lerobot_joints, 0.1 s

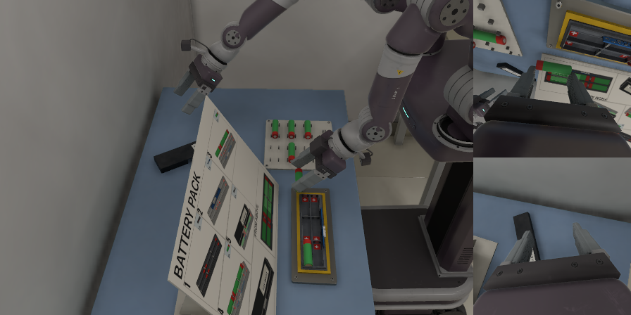R joints -12 63 -8 71 26 12 149, 725 -25 116, 65 23 -73, 34 -94 0, 78. L joints 14 4 46 122 -24 -34 8, 433 230 80, 67 -7 -74, 6 100 -3, 64. Torso joints 652. Camera 543 1000 896, 3 -71 -70, -100 -1 -4
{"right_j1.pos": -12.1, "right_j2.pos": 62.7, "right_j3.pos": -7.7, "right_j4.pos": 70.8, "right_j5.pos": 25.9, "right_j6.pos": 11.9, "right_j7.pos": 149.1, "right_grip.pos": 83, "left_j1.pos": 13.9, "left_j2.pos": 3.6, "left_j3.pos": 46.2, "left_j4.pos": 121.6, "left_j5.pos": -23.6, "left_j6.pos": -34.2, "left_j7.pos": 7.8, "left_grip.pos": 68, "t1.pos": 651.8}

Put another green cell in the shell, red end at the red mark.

{"right_j1.pos": -12.1, "right_j2.pos": 62.8, "right_j3.pos": -7.7, "right_j4.pos": 70.8, "right_j5.pos": 25.8, "right_j6.pos": 12.0, "right_j7.pos": 149.2, "right_grip.pos": 83, "left_j1.pos": 22.9, "left_j2.pos": 6.4, "left_j3.pos": 46.1, "left_j4.pos": 120.9, "left_j5.pos": -32.7, "left_j6.pos": -36.3, "left_j7.pos": 8.6, "left_grip.pos": 60, "t1.pos": 651.8}
